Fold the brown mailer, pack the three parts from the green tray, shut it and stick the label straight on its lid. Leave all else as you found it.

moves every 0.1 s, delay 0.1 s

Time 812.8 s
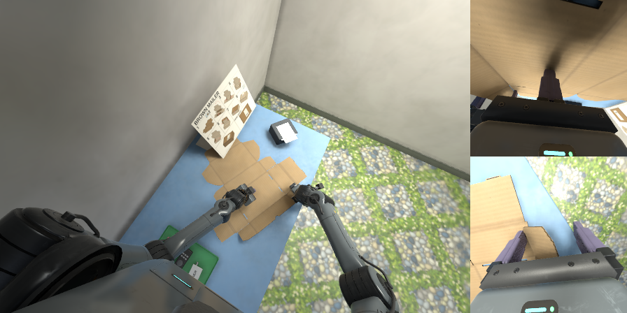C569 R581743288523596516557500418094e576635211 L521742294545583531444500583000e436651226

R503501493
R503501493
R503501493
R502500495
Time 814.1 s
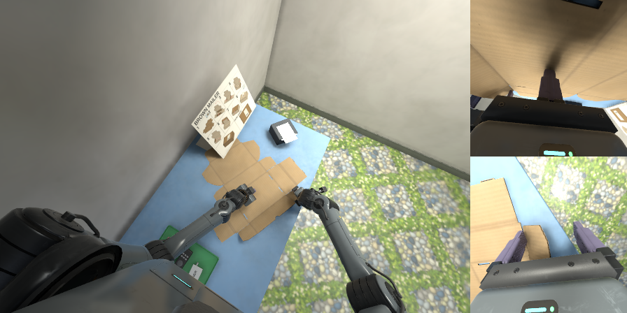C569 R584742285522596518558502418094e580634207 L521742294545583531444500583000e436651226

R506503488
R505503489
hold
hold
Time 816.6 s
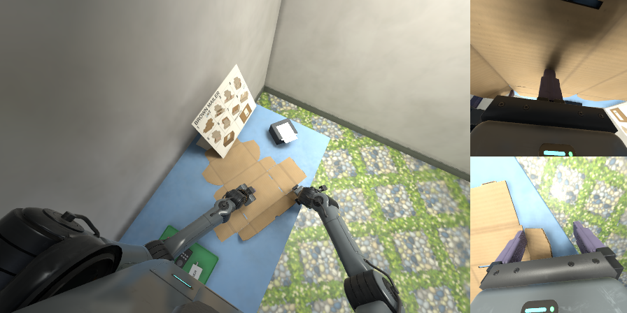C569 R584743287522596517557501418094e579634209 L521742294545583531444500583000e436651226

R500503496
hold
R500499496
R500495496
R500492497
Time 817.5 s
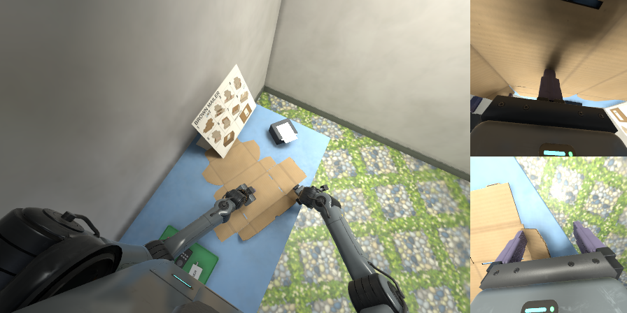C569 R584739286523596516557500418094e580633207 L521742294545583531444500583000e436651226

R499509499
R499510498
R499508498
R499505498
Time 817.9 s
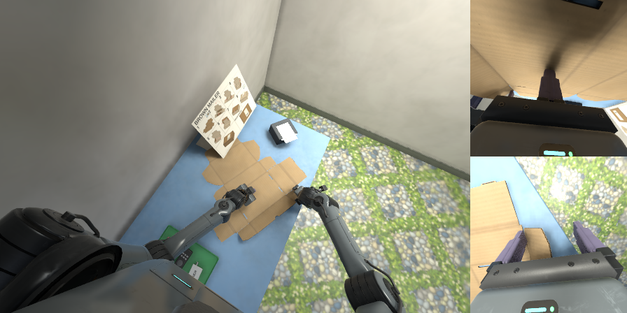C569 R584742286522596516557500418094e579634209 L521742294545583531444500583000e436651226

R500504497
hold
R500502496
R500498496
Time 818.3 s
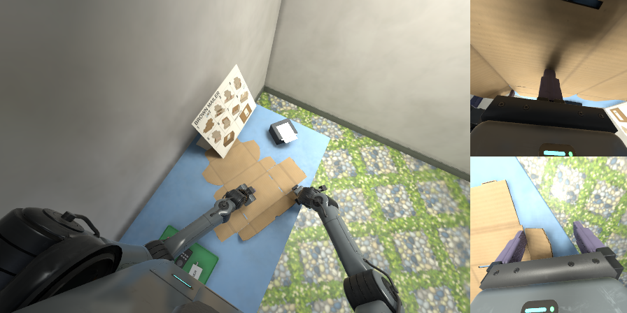C569 R584743287522596517557501418094e578634209 L521742294545583531444500583000e436651226

R500493496
R500487497
R499484499
R500487499
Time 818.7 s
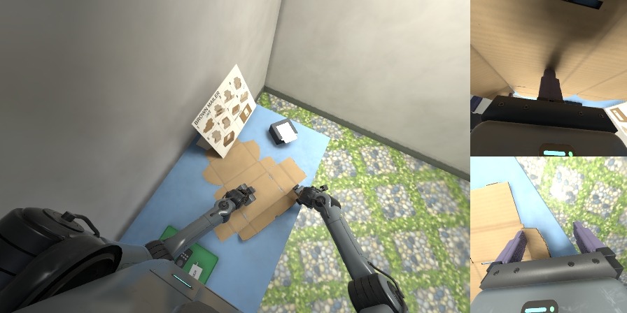C569 R584738286523596516557500418094e580633207 L521742294545583531444500583000e436651226

R500491499
R500495498
hold
R499501498
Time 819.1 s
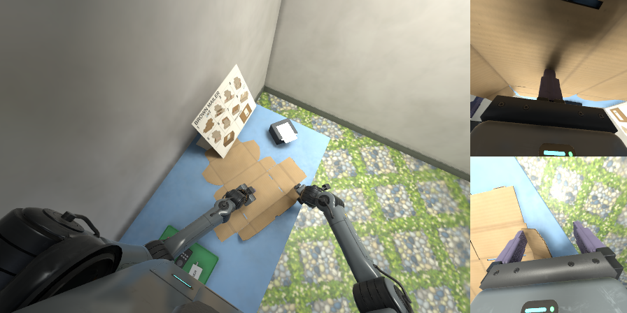C569 R584735286523596516557500418094e582633206 L521742294545583531444500583000e436651226

hold
hold
R491502493497505504500
R482503488494511510500
R473503483492516516500
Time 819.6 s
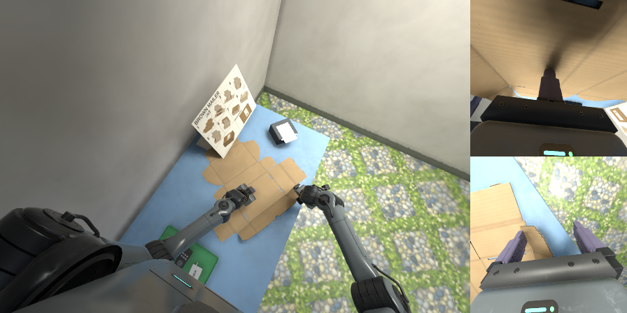C569 R582735285519597512553500415094e582633206 L521742294545583531444500583000e436651226

R468502482491519518496
R470500497493512512500
R476498515497504504494
R486495516
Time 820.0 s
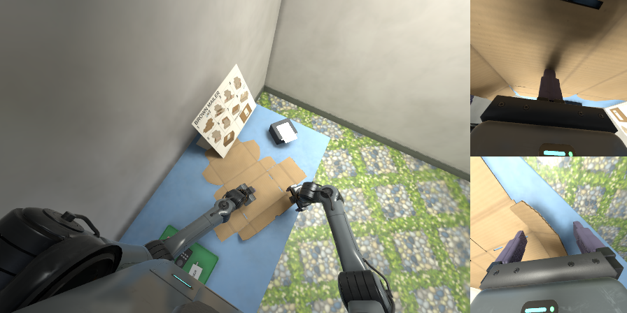C569 R569735283500600501534500406088e575636210 L521742294545583531444500583000e436651226

R495493506500500500494
R498492501
R497492503500500500494e497501501
R496493503
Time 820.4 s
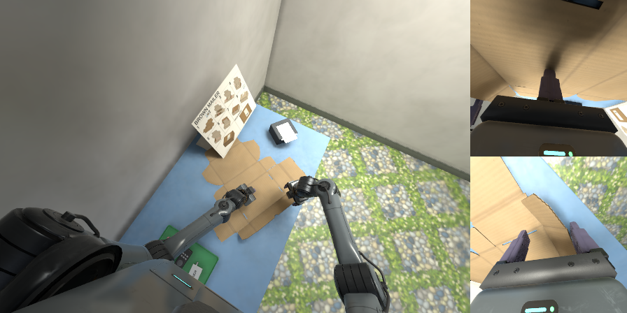C569 R567732286500600500534500406077e572635214 L521742294545583531444500583000e436651226

R495495504500500500494
R495497504
R495498504500500500494
R496499503
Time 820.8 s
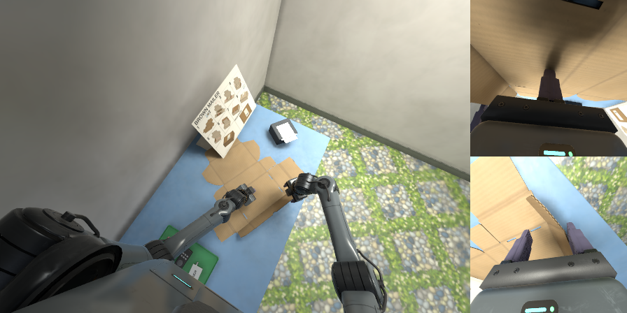C569 R565730289501600500534500406065e571635216 L521742294545583531444500583000e436651226

R497500501500500501494
R499500499
R501501497500500500494
hold
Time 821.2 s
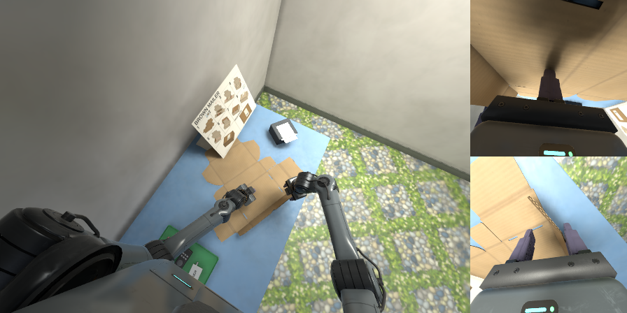C569 R565729289500600500534500406054e571635217 L521742294545583531444500583000e436651226

R500501497500500500494
R499500498
R499500498500500500494
R499501499
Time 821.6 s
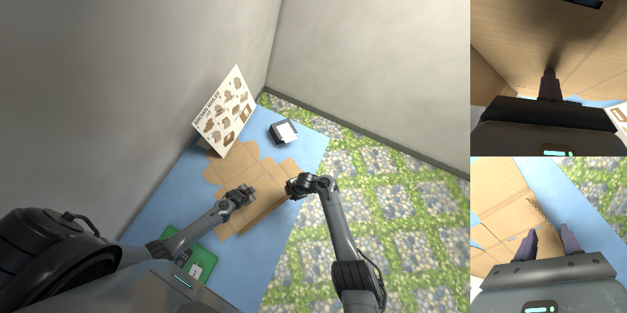C569 R565729289500600500534500406042e571635216 L521742294545583531444500583000e436651226

R499501499500500500494
hold
R499501498500500500494
hold
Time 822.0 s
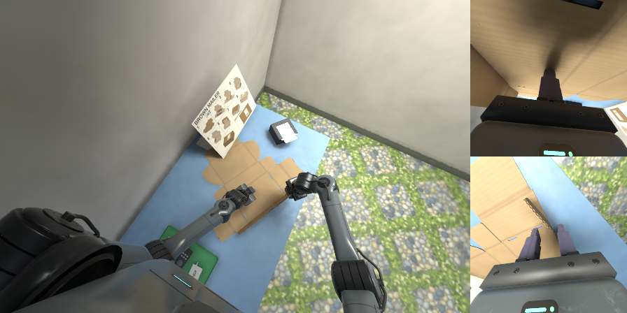C569 R565729289500600500534500406030e571635216 L521742294545583531444500583000e436651226

R500501499500500500494
hold
R499500499500500500494
hold
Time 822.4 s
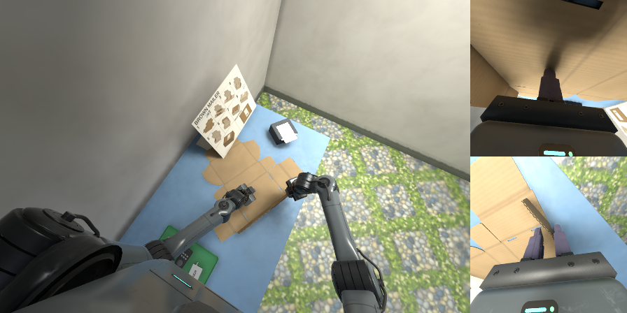C569 R565729289500600500534500406019e571635216 L521742294545583531444500583000e436651226

R499501499500500500494
hold
R499501498500501500495
hold
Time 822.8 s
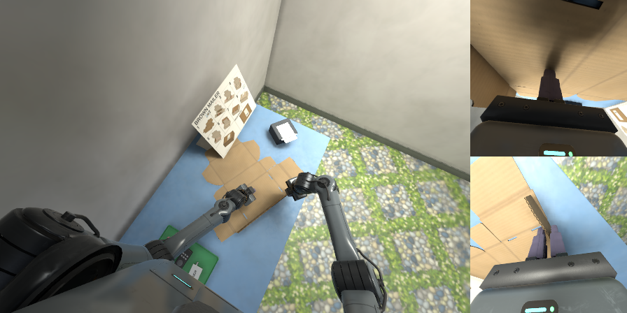C569 R565729289500600500534500406008e571635216 L521742294545583531444500583000e436651226

R499501498499500500497
hold
hold
hold
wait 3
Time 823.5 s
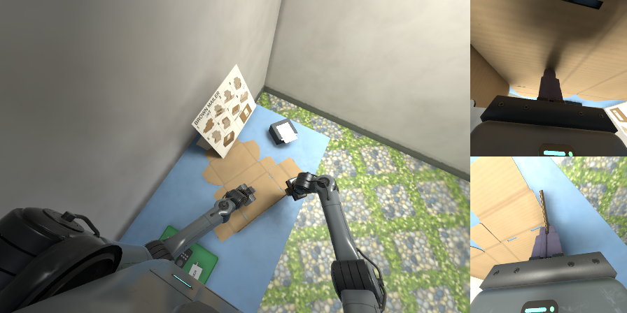C569 R565729289501600500534500406005e571635216 L521742294545583531444500583000e436651226

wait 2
R497501501
R496501503
R494501505
R493501507501501501500
R492502508
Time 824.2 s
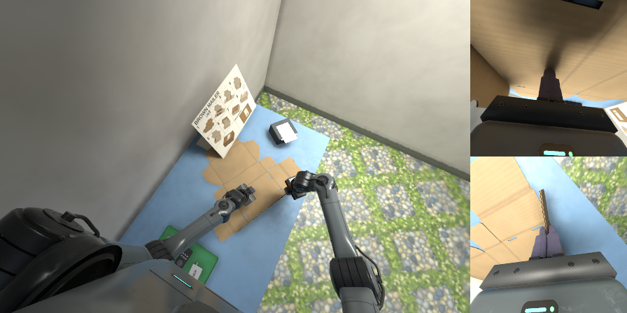C569 R564729290501600499535498406006e570634219 L521742294545583532444500583000e436651226

R492502508
R492503509
R491504509
R492504508502501501504
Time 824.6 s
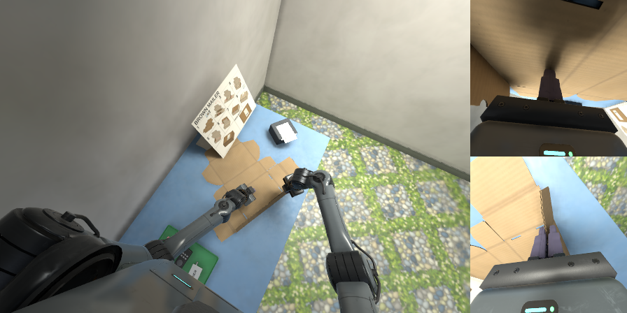C569 R562730293501600498535498406008e567633222 L521742294545583532444499583000e436651226

R492505507
R494504505502501501504
hold
R496502501502501501504
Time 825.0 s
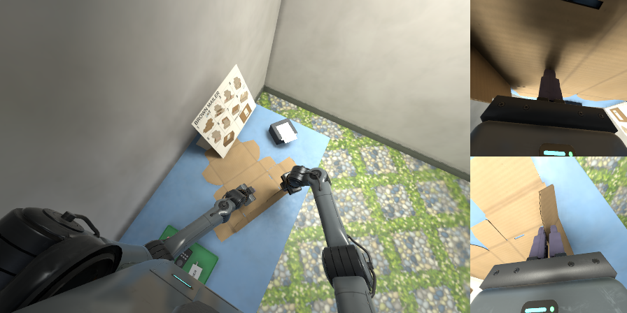C569 R561731295501600498535498406011e565632225 L521742294545583532444499583000e436651226

hold
hold
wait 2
R499501499500500500500
hold
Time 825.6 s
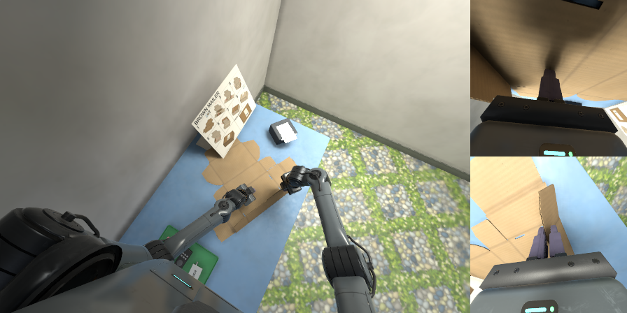C569 R561731296501600498535498406011e565633225 L521742294545583532444499583000e436651226

R498501499
hold
R499501499500500500500
hold
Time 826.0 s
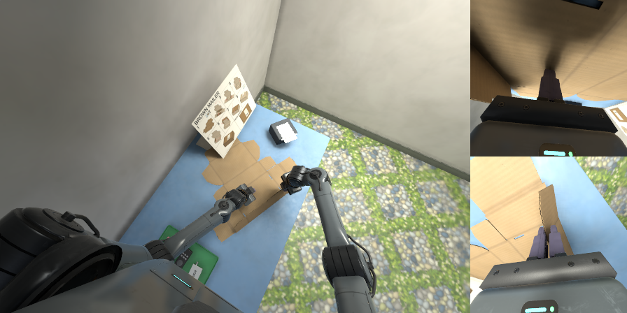C569 R561731295501600498535497406010e565632225 L521742294545583532444500583000e436651226

hold
hold
R498501499501501501520
hold
hold
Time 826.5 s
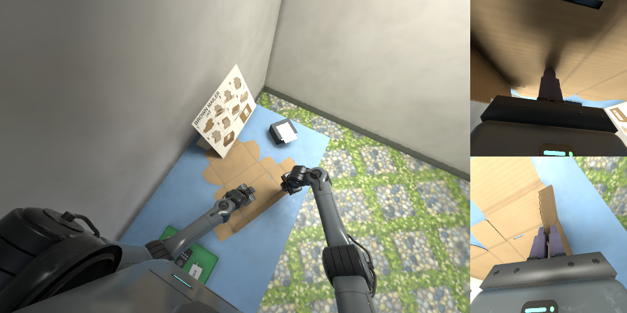C569 R561730295501600497535497406010e565632225 L521742294545583532444500583000e436651226

R498502500500500500500
hold
hold
R497502499501500501513
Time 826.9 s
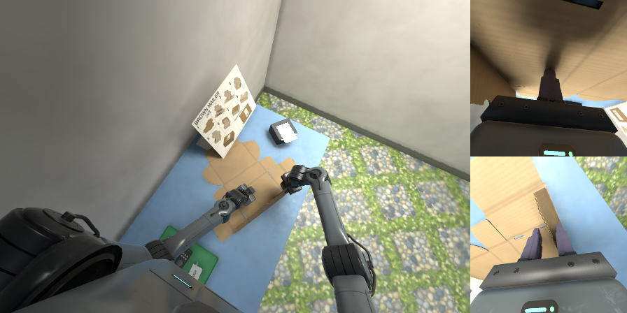C569 R561731295501600497536497407031e565632226 L521742294545583531444500583000e436651226

R492503503502497501500
R488503506502495501500
R486502507502494501500
R486501506503492502526
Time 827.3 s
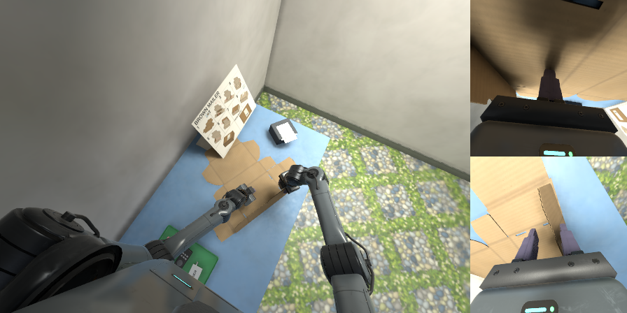C569 R558731297501600499540499408044e564632226 L521742294545583531444500583000e436651226

R485500505509491506500
R485500503514491509500
R486500500517492511500
R485500501516492511500
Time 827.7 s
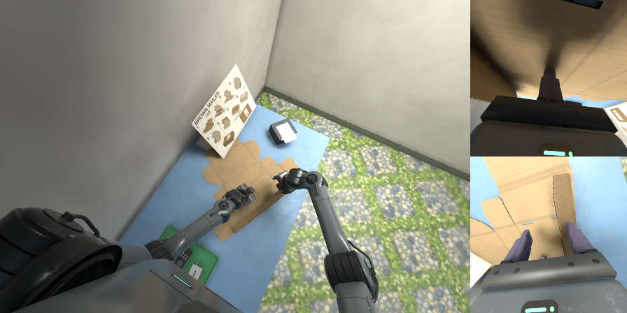C569 R553731300492599514552516416071e567634221 L521742294545583531444500583000e436651226

R488503503510495507500
R491506505
hold
hold
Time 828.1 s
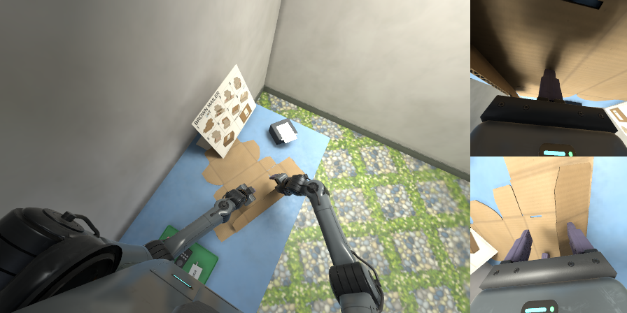C569 R550732302483595525555530422071e570637214 L521742294545583531444500583000e436651226

R497502500
R495505502
R494508503
R494509503
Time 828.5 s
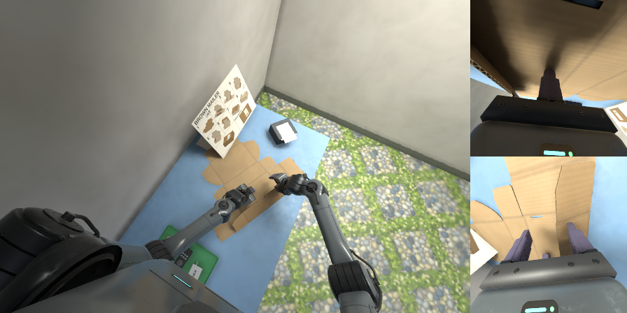C569 R549733302483595525555530422071e570637215 L521743294545583532444499583000e436651226

R494510503
R494511503
R495510503
R495509502
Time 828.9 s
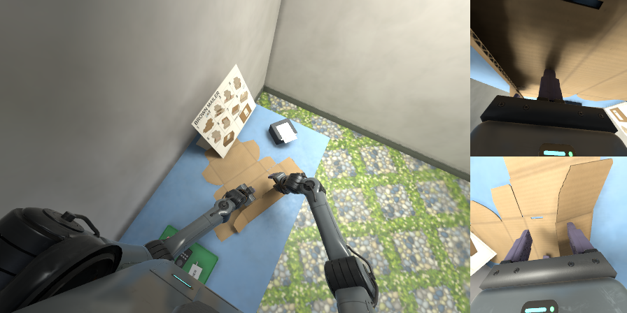C569 R549734303484596523555529422071e568636217 L521743295545583532443499582000e436651226

hold
hold
hold
hold
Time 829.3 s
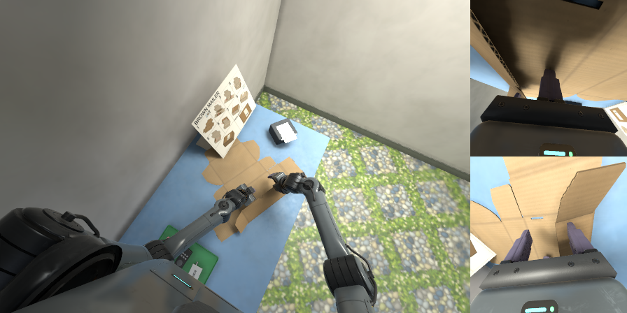C569 R548735303484596523555529422071e567636218 L521742294545583532443499583000e436651226

hold
hold
hold
hold
